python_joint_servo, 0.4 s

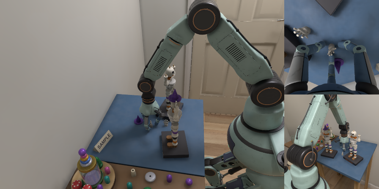R joints -2 27 112 0 32 -20, 429 14 819, -1 0 -100, 93 38 0, 40, tips 0 -28 147, 24 14 147, -24 14 147. Torso joints 225. Base. Camera 241 736 1549, 23 -78 -59, -97 -23 -8
arm.servo_j([-0.028, 0.467, 1.956, -0.004, 0.552, -0.356])
arm.gripper.move(0.040)
arm.move_thumb(0.000, -0.028, 0.147)
arm.move_index(0.024, 0.014, 0.147)
arm.move_middle(-0.024, 0.014, 0.147)
torso.move(0.225)
base.move(0.000, 0.000, 0.000)

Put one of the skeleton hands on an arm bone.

arm.servo_j([-0.028, 0.478, 1.956, -0.005, 0.539, -0.355])
arm.gripper.move(0.029)
arm.move_thumb(0.000, -0.022, 0.147)
arm.move_index(0.019, 0.011, 0.147)
arm.move_middle(-0.019, 0.012, 0.147)
